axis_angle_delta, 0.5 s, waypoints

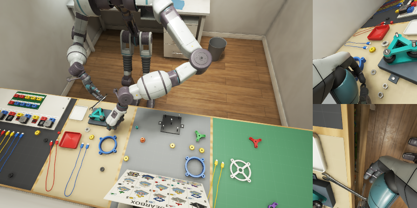R 476 -137 2, 46 89 -6, -3 -5 -100, 84, tips 21 6 153, 30 110 154, 6 110 155. L 701 79 34, 0 1 -100, -86 50 0, 4, tips 24 -39 133, 27 -73 135, 9 -55 79. Base. Camera 1069 439 984, -51 -13 -85, -18 98 -4

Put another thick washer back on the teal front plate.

right position: 0.0 0.0 0.0; gripper: 8.4; thumb: 0.0 0.0 0.0; index: 0.0 0.0 0.0; middle: 0.0 0.0 0.0
left position: -0.6 -4.5 6.0; rotation: 0.01 0.05 1.00 4.6; gripper: 0.0; thumb: 0.1 -0.8 -0.3; index: 0.1 0.7 -0.3; middle: 0.0 0.0 0.0
base: 0.0 0.0 0.0
